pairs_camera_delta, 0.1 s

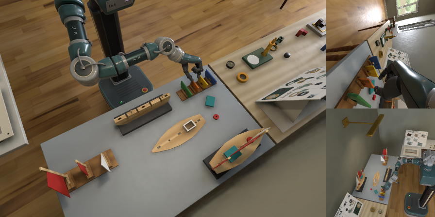R 151 -148 903, 33 82 47, 86 -46 21, 11, tips 15 28 125, 15 65 125, 6 44 75, -10 40 66, -21 39 60. Base. Camera 825, 6 -44 -89

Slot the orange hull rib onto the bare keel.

position x=+0 y=+2 z=+5 grip=+1 thumb thumb_x=+0 thumb_y=+0 thumb_z=+0 index index_x=+0 index_y=+0 index_z=+0 middle middle_x=-1 middle_y=-1 middle_z=-1 ring ring_x=+0 ring_y=+0 ring_z=+0 little little_x=+0 little_y=+0 little_z=-1
